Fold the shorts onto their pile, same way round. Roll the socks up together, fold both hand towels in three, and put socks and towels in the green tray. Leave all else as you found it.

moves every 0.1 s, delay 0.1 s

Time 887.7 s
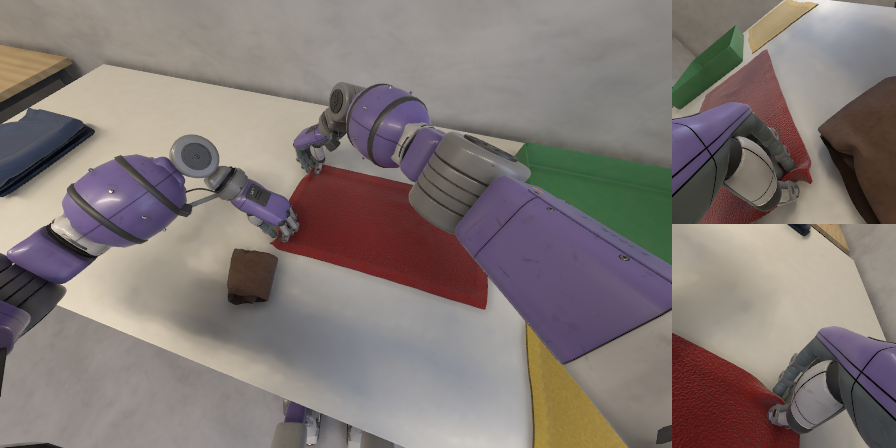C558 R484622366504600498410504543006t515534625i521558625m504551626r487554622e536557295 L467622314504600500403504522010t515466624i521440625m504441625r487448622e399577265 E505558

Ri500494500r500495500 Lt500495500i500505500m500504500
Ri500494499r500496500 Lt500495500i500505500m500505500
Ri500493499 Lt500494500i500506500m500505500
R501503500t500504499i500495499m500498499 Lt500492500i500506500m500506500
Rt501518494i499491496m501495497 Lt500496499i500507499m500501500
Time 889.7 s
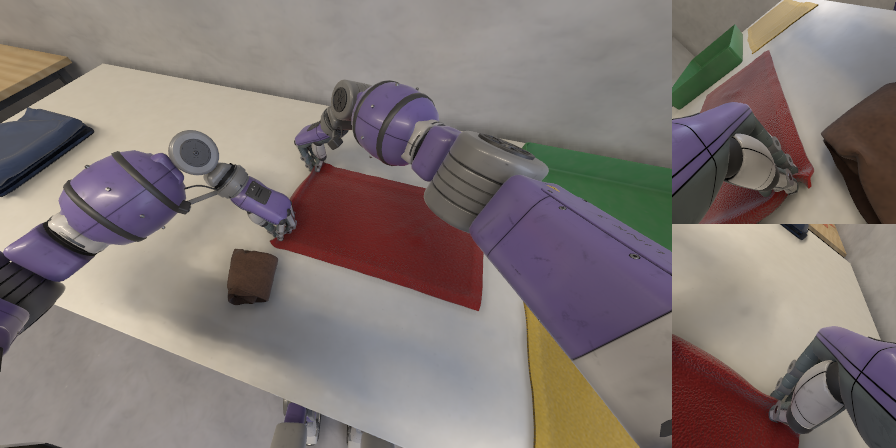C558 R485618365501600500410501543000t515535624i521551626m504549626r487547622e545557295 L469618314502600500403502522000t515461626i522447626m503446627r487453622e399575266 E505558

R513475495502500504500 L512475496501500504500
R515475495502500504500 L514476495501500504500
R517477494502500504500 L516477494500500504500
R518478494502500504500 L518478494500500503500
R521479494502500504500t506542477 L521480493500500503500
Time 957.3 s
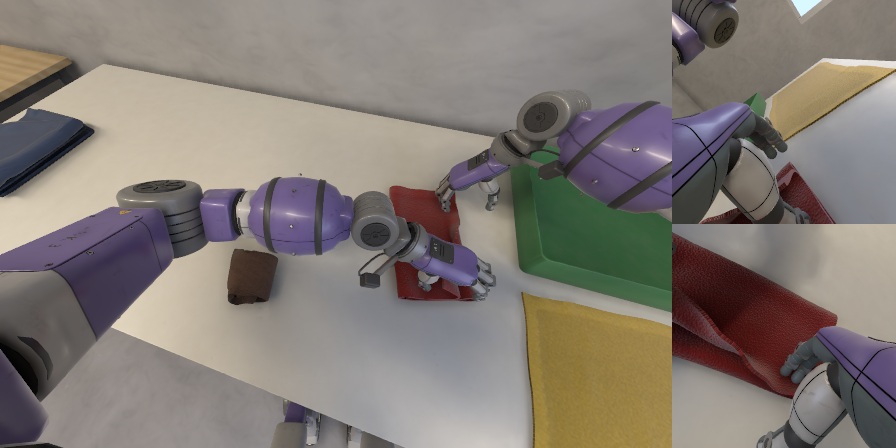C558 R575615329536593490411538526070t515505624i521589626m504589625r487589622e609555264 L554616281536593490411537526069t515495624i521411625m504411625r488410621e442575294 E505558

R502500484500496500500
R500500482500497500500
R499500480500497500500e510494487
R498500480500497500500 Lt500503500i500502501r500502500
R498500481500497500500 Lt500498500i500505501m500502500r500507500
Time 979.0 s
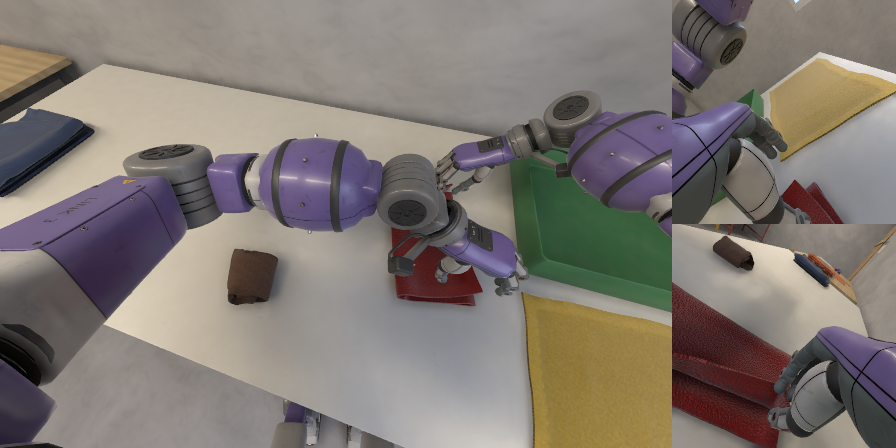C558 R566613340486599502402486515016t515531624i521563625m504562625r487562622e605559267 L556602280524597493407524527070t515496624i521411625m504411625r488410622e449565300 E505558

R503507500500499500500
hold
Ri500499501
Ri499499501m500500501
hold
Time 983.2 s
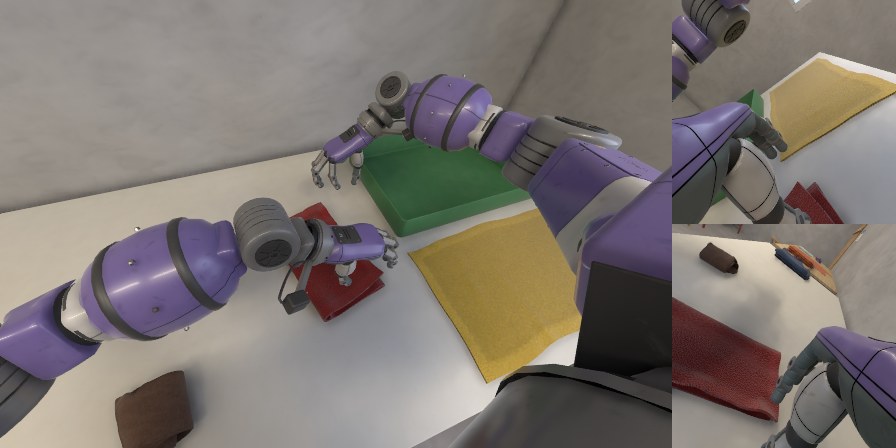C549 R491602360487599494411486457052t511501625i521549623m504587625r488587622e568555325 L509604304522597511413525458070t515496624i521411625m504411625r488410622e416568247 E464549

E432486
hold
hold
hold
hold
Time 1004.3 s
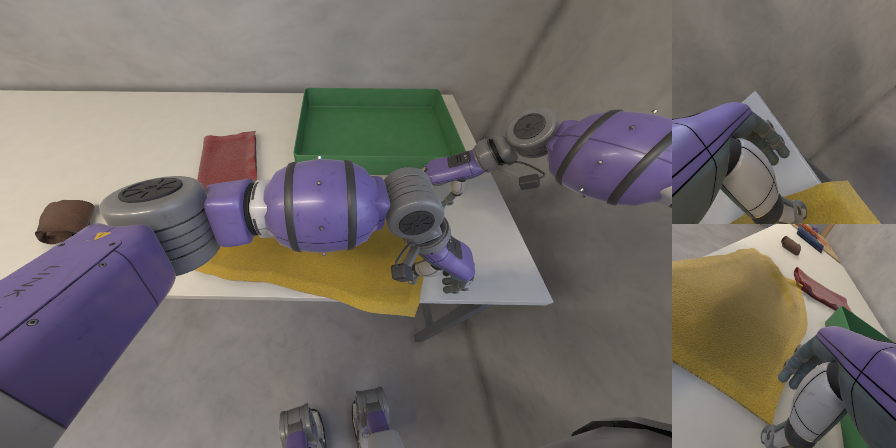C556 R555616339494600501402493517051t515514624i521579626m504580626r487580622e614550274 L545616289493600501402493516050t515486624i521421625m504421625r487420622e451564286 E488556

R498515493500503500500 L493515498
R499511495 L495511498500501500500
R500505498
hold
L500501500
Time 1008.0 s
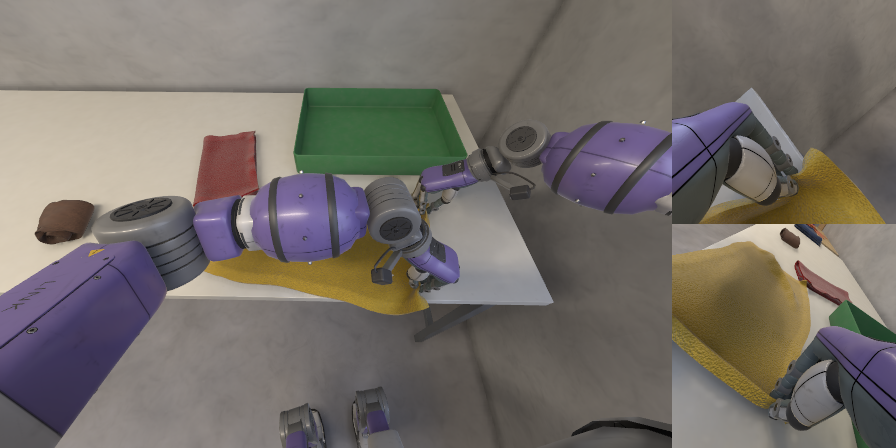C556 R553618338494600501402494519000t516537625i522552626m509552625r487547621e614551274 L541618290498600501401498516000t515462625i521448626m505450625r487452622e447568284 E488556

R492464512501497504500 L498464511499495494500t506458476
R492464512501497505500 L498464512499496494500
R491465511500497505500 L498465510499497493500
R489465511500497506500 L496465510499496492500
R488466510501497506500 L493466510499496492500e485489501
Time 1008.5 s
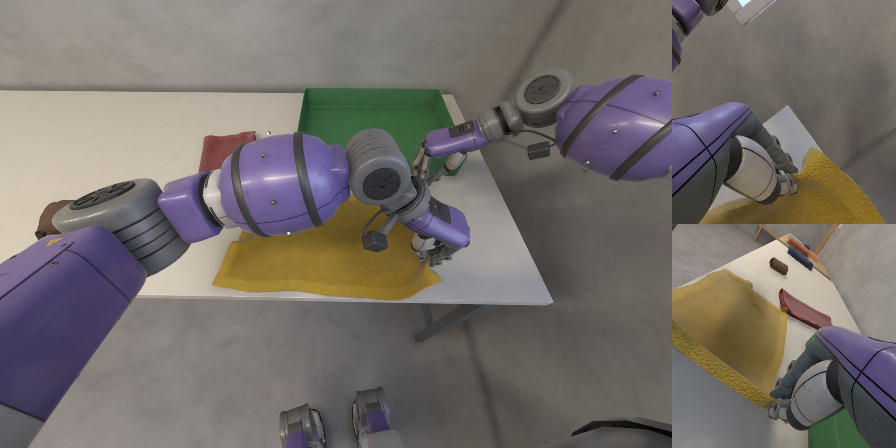C556 R549599344486599502402486514000t516537625i522552626m509552625r487547621e613548277 L541599296510600499401510509000t515462625i522448626m504450626r487452622e441563285 E488556

R485466510501498507500 L489466511499497492500
R484467510501498507500 L487467510500497492500
R482467510501498507500 L485467510500497491500
R481467509501498507500 L483467509499498491500
R481468508500498507500e491496512 L482469508499498491500
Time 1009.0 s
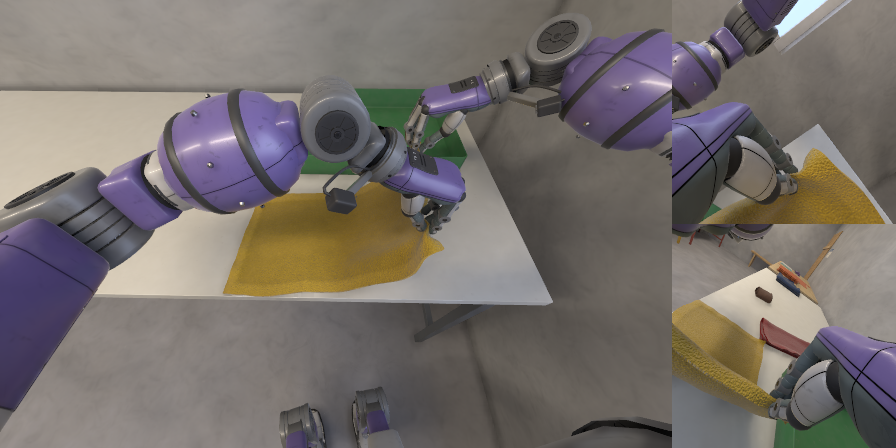C556 R539579350472596503404472509000t516537625i522552626m509552626r487547621e608547284 L534579301527596499404527503000t515461625i522448626m504450626r487452622e430559284 E488556

R481468508500498508500e490496513 L481468507500498491500
R480468507501499508500e490496513 L481468506500498492500
R480467505501499507500e491496511 L481467505500499492500
R480468504501499507500e490495512 L482468504500499493500
R480468505500499507500 L482469504500499493500
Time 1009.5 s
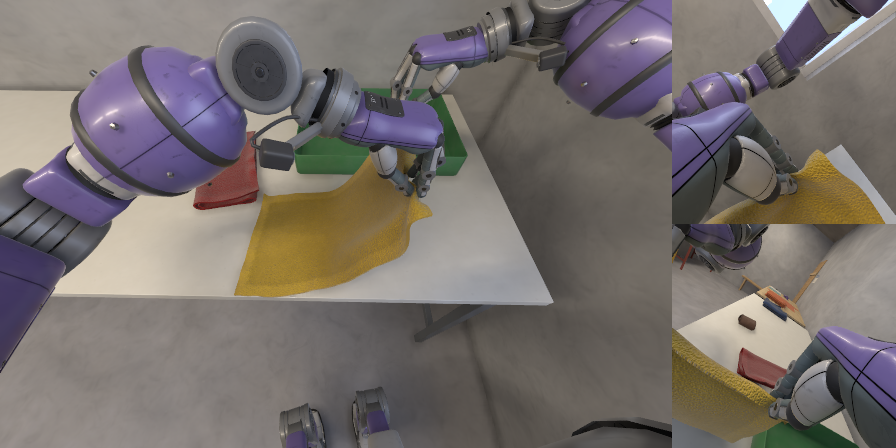C556 R528562353460591503409459506000t516537625i522552626m509552626r487547621e603544291 L525561304541591501409541500000t515461625i522448626m504450626r487452622e420556281 E488556

R480469505500500507500 L481469504499500493500
R479469504501500506500 L479469504499500493500
R479469503501499506500 L478469504500500494500
R479468503501499507500 L478469503500499494500
R478470503500500507500 L478470503500499494500
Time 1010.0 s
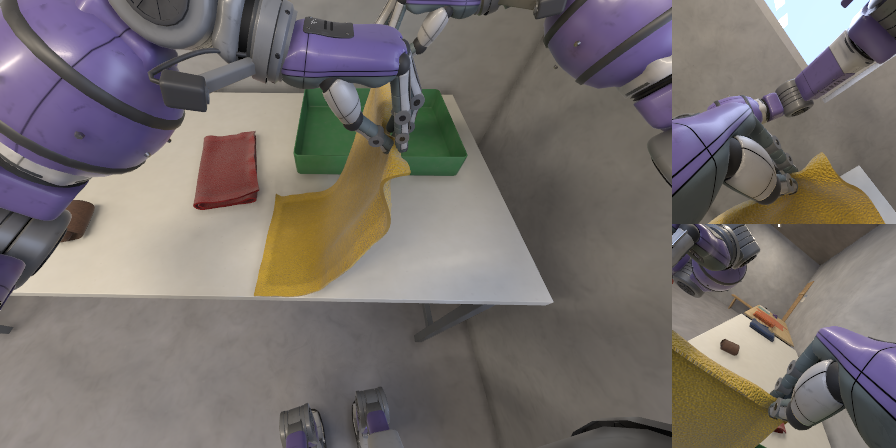C556 R517546355450587503413450505000t516537625i522552626m509552626r487547621e598543296 L515546306551586501414551499000t515461624i522448626m504450626r487452622e415555278 E488556

R479472502500500506500e489491509 L479473502500500495500e488492495
R483478501500500504500 L483478501500500496500
R488483501501500503500 L487482500500500497500
R493490501 L493490500
R497495500500500502500 L497496501
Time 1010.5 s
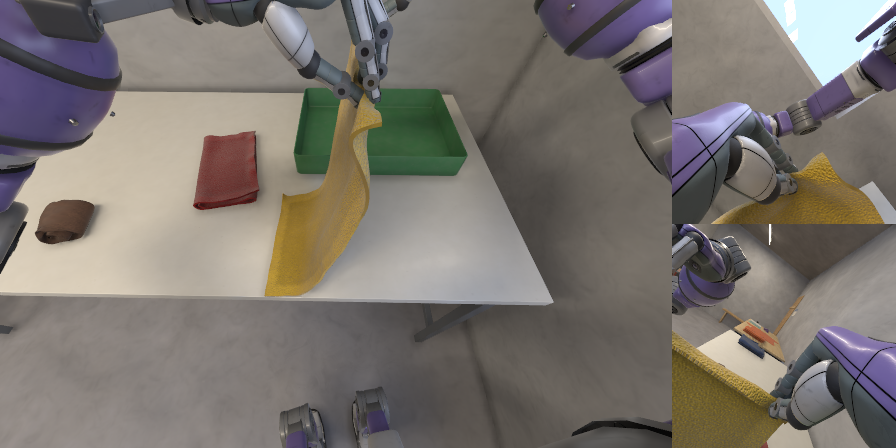C556 R508534355443582503418443504000t516538624i522552626m509552626r487547621e592539300 L506534307557582501418557499000t515461624i522448626m504449626r487452622e409551276 E488556

hold
hold
hold
hold
hold
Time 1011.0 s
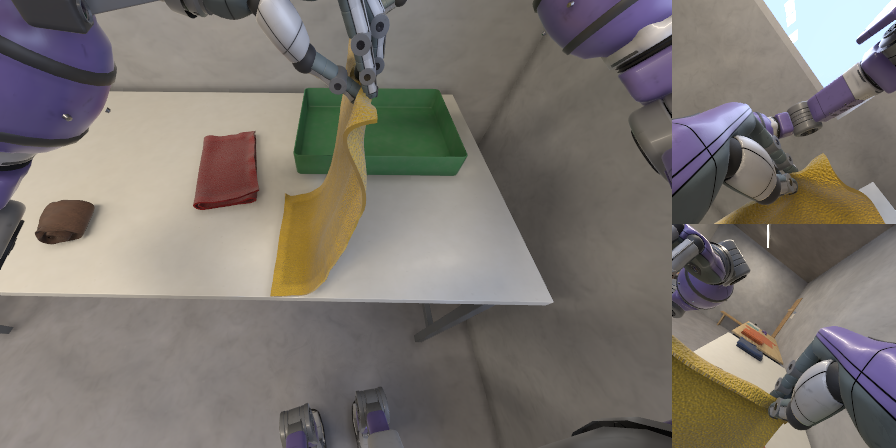C556 R508533355442582503419442504000t516538624i522552626m509552626r487547621e591539300 L506533307557582501418557499000t515461624i522448626m504449626r487452622e409551276 E488556

hold
hold
hold
R504505500500500499500 L504504499
R508510499500500498500 L509509498500500501500
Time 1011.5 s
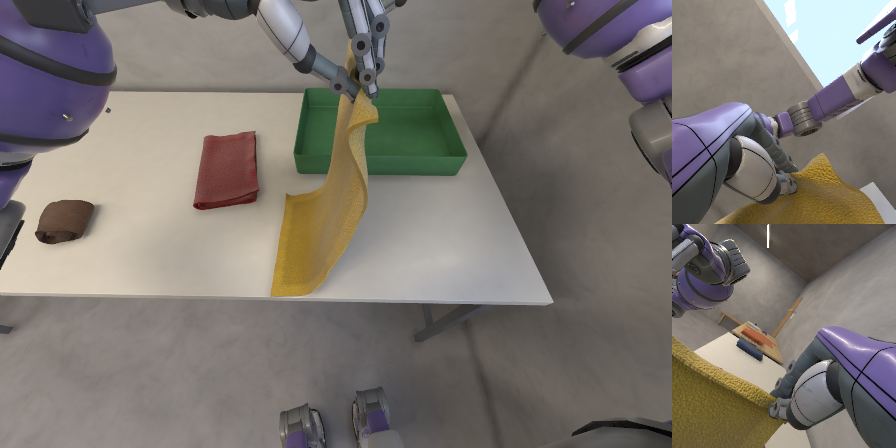C556 R508534355442582503418442504000t516538624i522552626m509552626r487547621e592539300 L506533307557582501418557499000t515461624i522448626m504449626r487452622e409551276 E488556

R513515498500500497500 L514515497500500502500
R517518497500500496500 L517519497500500503500
R519521496500500496500 L519522497500500504500
R519523496499500495500 L520522497500500504500
R520525496499500495500 L521524496500500504500
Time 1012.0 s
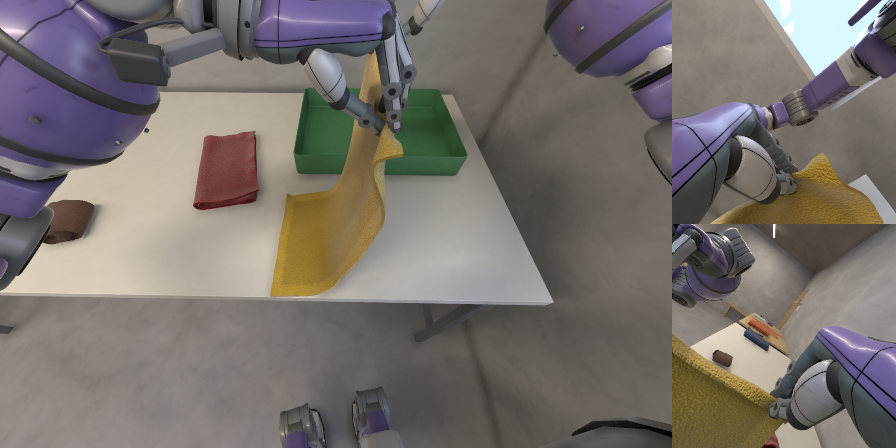C556 R517544354449586503414448505000t516538625i522552626m509552626r487547621e597542296 L515544305552585501415552499000t515461624i522448626m504449626r487452622e414554278 E488556

R519524497500500495500 L521524496500500504500
R518524497500500494500 L520524496500500504500e510502505
R518524497500500494500 L519524497500500505500
R518525496499500494500 L520524497500500505500
R519525496499500493500e509500491 L520525497500500505500
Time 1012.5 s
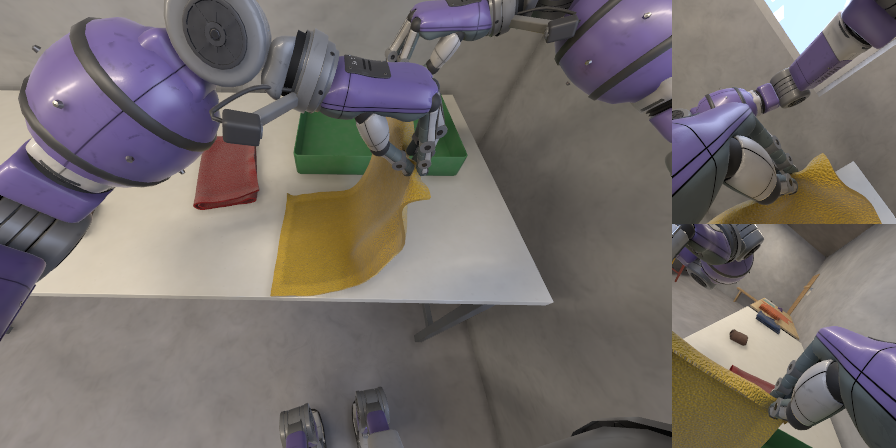C556 R527558352457590503410457505000t516538625i522552626m509552626r487547621e603544291 L526557303545589500411545499000t515461624i522448626m504450626r487452622e420556281 E488556

R519526496499499493500e508499492 L521525496500500505500
R520525497500499493500 L522525496500500506500
R521526497499500492500 L523526496500499507500
R521526497500500492500 L523526497500499507500
R520527496500500492500 L522526496500500507500
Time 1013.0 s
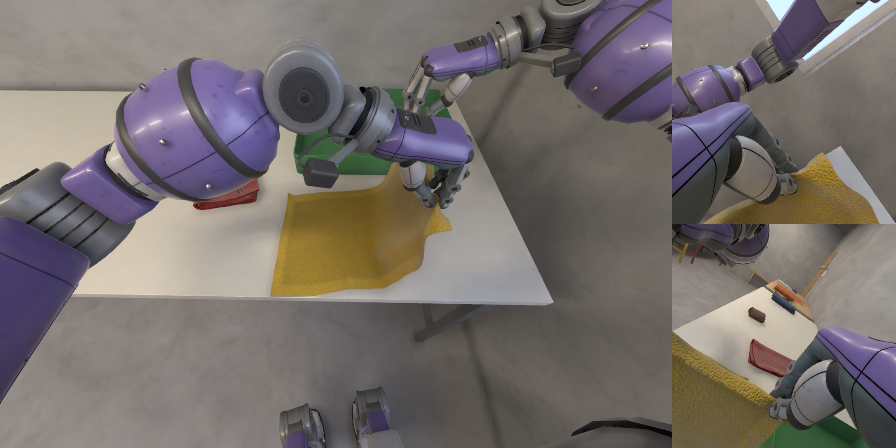C556 R539572350470595502405470505000t516538625i522551626m509552626r487547621e606545286 L537571302535594500406535498000t515461625i522448626m504450626r487452622e430557285 E488556

R519526496499500491500 L520527497501500507500
R516527497499500491500 L518527497501500506500
R512527498500500491500 L514526497500500504500
R507527498500500490500 L509526497500500503500
R502527497499500490500 L504527497
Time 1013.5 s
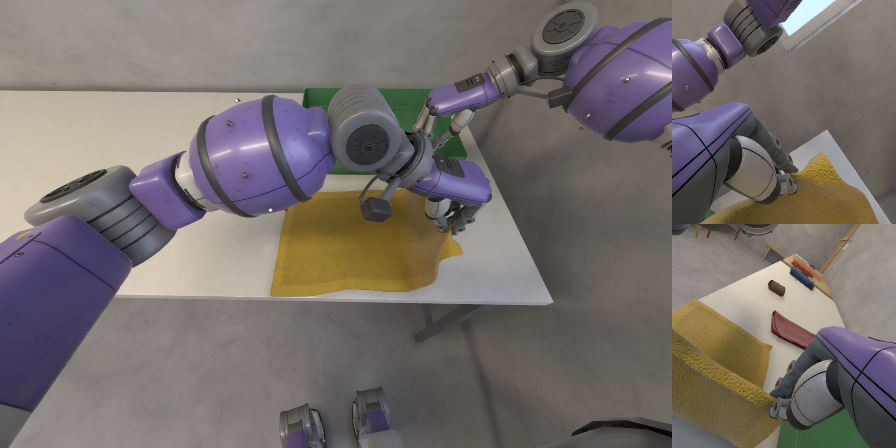C556 R546585349484599501401484505000t516538625i522551626m509552625r487547621e608546284 L545584300526597500403526499000t515461625i522448626m504450626r487452622e438560286 E488556

R495527498499500489500e495501505 L497528498500500499500e494513493
R488528499499500488500 L489529499500500497500
R481526499500500488500 L483528499500500496500
R479528499500500487500 L480528499500500495500
R479527499500500488500 L480527499500500495500
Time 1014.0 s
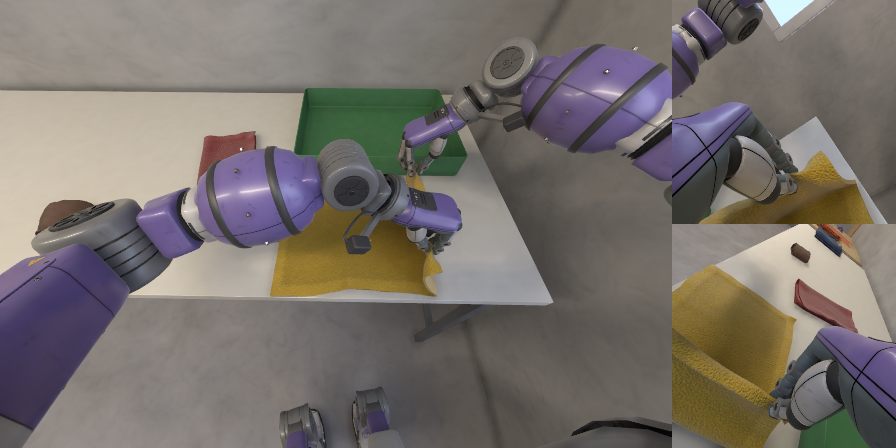C556 R542600348505600500400505505000t516538625i522551626m509552625r487547621e604548288 L541599299529596500404529499000t515461625i522448626m504450626r487452622e434568282 E488556

R479525500499500489500 L480526500500500496500
R478524500499500489500 L479526500500500496500
R478523500500500489500 L479523500500500495500
R477523499500500490500 L479522500500500495500
R479519500500500492500 L480519500500500495500
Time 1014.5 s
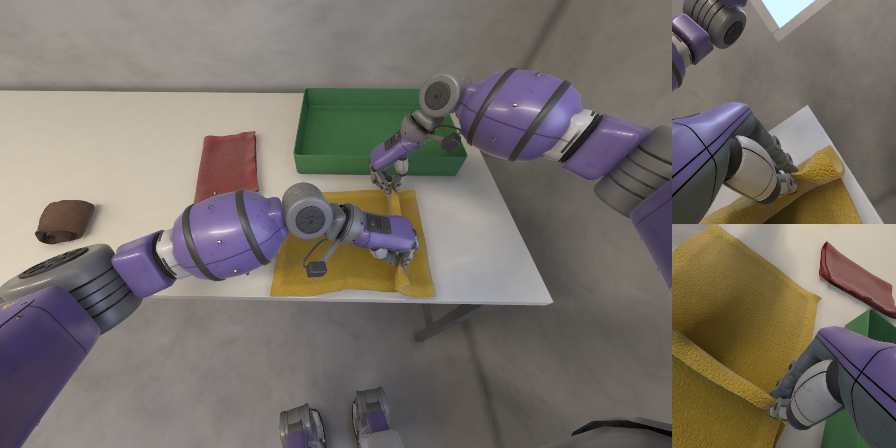C556 R531613348526597498404526505000t516538625i522551626m509552625r487547621e593553296 L530613299538593500407538499000t515461624i522448626m504450626r487452622e424577271 E488556

R483515500500500494500 L483516500500500496500
R488511500500500495500 L488511500
R493505500 L494505500500500499500
Re498497502 L498502500
hold
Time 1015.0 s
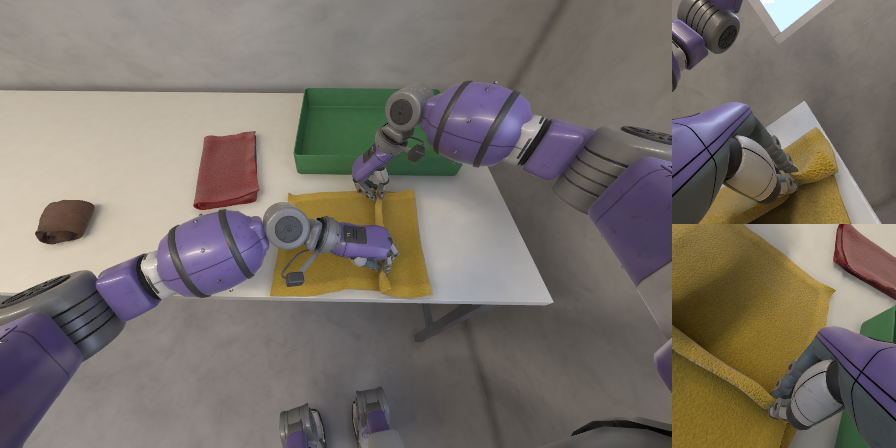C556 R525619348534594498406535505000t516538625i522551626m509552625r487547621e584556301 L524619299542591501409542499000t515461624i522448626m504450626r487452622e418581264 E488556

hold
hold
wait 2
R497501501 L499500501
R493502502 L497501502
R491502503 L496502503
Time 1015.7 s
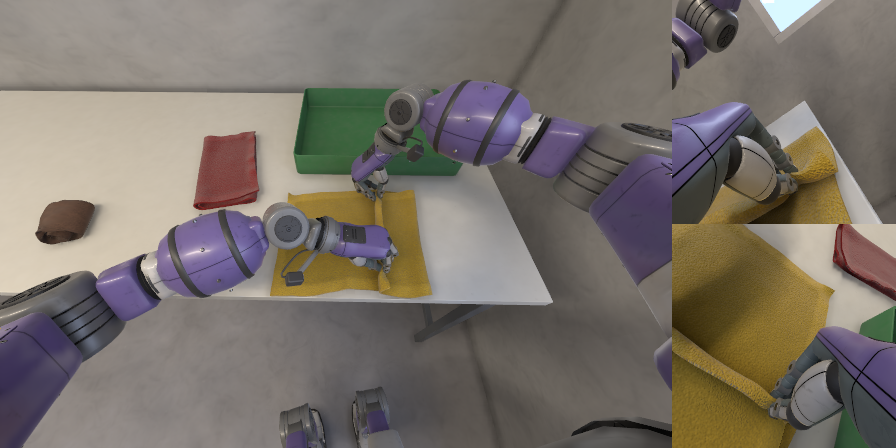C556 R523619348534594498406534505000t516537625i522551626m509552625r487547621e583555302 L523619299542591501409542499000t515461624i522448626m504450626r487452622e418581264 E488556

R492502503 L496502502
hold
hold
R499500500
hold
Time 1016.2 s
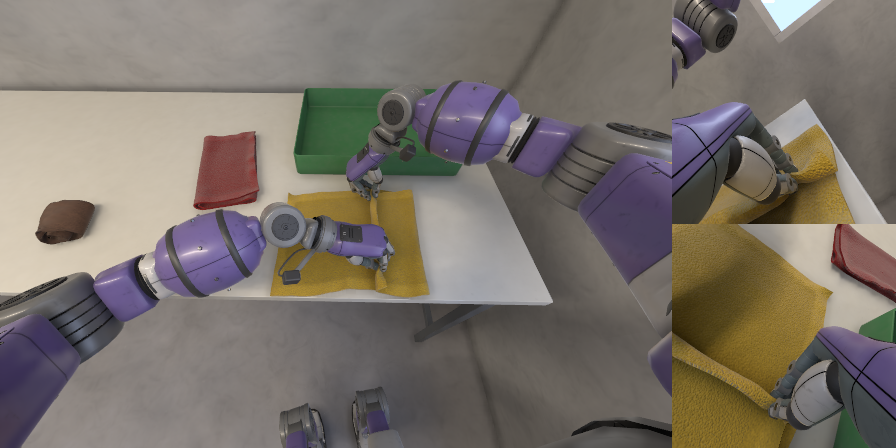C556 R521620349534594498406534505000t516537625i522551626m509552625r487547621e581556302 L522619300542591501409542499000t515461624i522448626m504450626r487452622e418581263 E488556

Rt504540478i497475487r500501500 Lm502513493
R501499500500500503500t502528487i498486493m496495496r499508502 L501499500500500503500t504473487i498514493m501503496r499493501
R501498500500500506500t500500498i499508499m496512500r499518502 L501498500500500506500t501500497i499492499m501487500r499482501e501488512
R501498500500500507500t499480500i499521500m498519500r499529501 L501498500500500508500t500520500i500477499m502476500r499474500
R501498500501500506500t499475500i499524499m498522500r500520499 L501498500500500508500t501526500i500476499m501476500r501481500
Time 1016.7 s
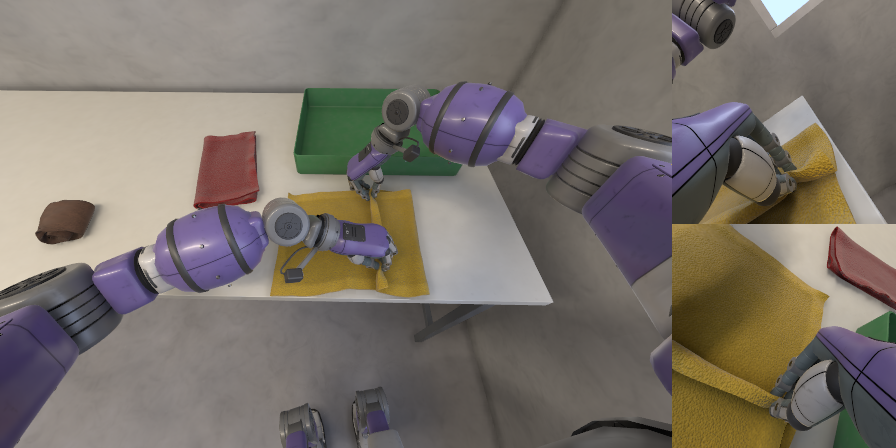C556 R521619349528596498404528505009t516536623i521559626m505561625r486563623e583556301 L522619300536593501407536499008t515463623i521440625m504439625r486437623e418577267 E488556

R501498500501500506500t499477501i500521499m499517500r502510498 L501497500500500508500t501525501i500480499m501482500r502490499
R501498500500500507500t500491500i500509499m499508500r501506499 L501497500500500508500t500510500i500493500m500492500r501493499
R501498500500500507500t500499500i500502500 L500498500500500508500m500498500
R500498500500500507500 L501498500500500508500
R500498500500500507500r500501500 L501498500499500508500t500499500
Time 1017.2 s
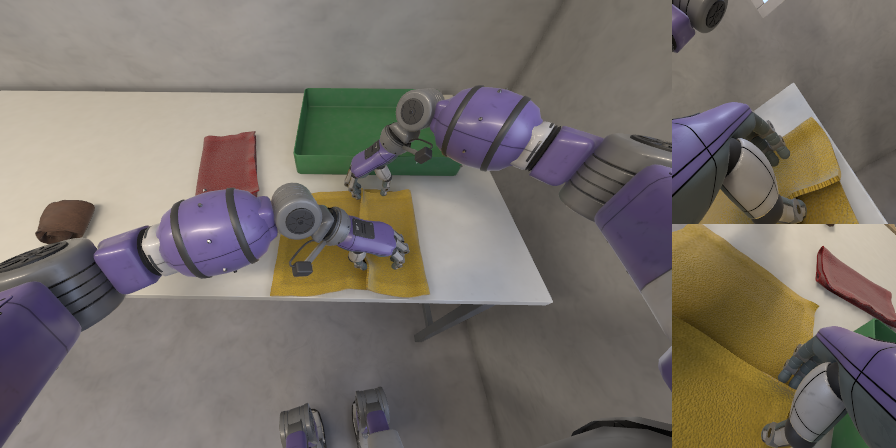C556 R521618349517598499402517505047t515516624i521578625m504577625r487577622e587557299 L522618300523597501403523499048t515485624i521422625m504422625r487423621e420573271 E488556

R501498500500501506500 L501498500500500508500
L500498500500500505500
R500500500501500501500 L500499500
hold
R500500500
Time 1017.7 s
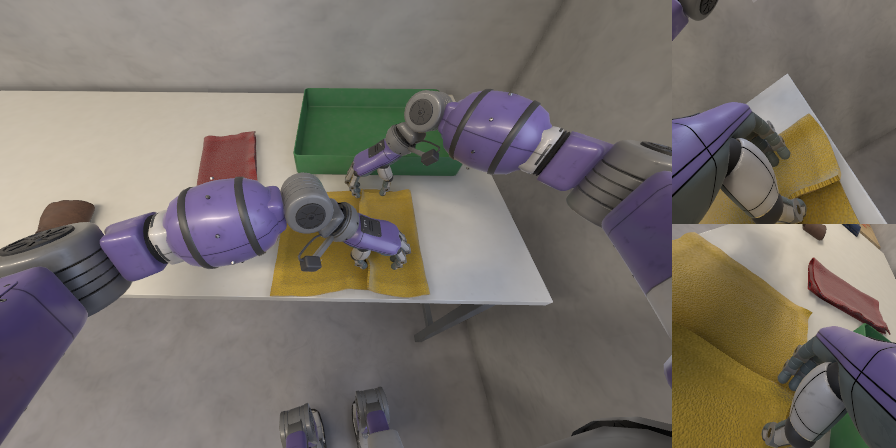C556 R521618349510599500401510506046t515516624i521578625m504577625r487578622e589558297 L522617300514599500401514499047t515484624i521422625m504422625r487422621e422570275 E488556

hold
R495500500500500502500 L495500500500500502500
R488500500500500504500 L488500500500500505500
R478500500500500506500 L479499501500500508500
R471499500500500507500 L473499501500500509500
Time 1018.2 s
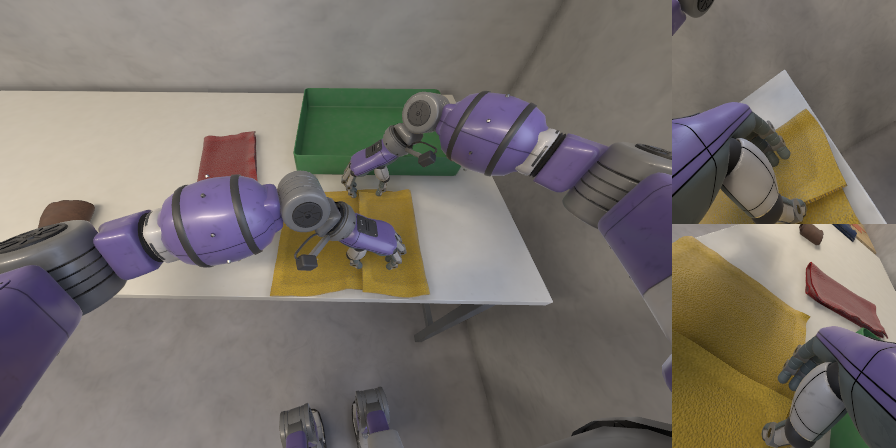C556 R517618349507600500400507506046t515516624i521578625m504577625r487578622e588559297 L518617300510600500400510499047t515484624i521422625m504422625r487422621e421569275 E488556

R467497500500500505500e485503508 L468497500500500507500
R465494500e481500511 L464494498500500504500
R465488500e479497512 L463489497
R465483499500500499500e478494512 L464484495500500499500
R466484499500500498500e476493513 L464484494499500498500
